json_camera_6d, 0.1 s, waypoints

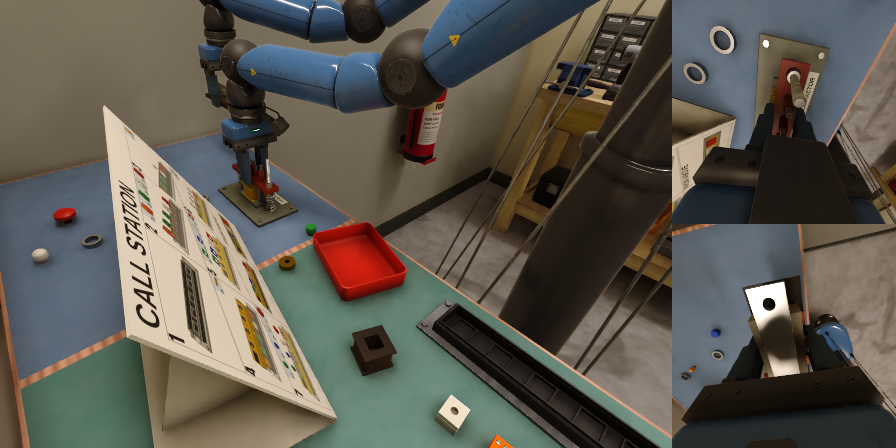R -265 -310 866, -5 80 60, 76 -36 54, 58. L -175 -106 751, -5 80 60, 75 -36 55, 30. Base. Camera 440, 5 -80 -60
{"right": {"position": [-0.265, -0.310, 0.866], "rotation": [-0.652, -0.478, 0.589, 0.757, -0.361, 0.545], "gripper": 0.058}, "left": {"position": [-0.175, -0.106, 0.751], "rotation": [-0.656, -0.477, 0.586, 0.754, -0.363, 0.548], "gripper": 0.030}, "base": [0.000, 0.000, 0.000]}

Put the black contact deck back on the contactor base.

{"right": {"position": [-0.265, -0.311, 0.865], "rotation": [-0.659, -0.475, 0.583, 0.750, -0.368, 0.549], "gripper": 0.048}, "left": {"position": [-0.174, -0.104, 0.752], "rotation": [-0.658, -0.475, 0.585, 0.752, -0.365, 0.549], "gripper": 0.046}, "base": [0.000, 0.000, 0.000]}
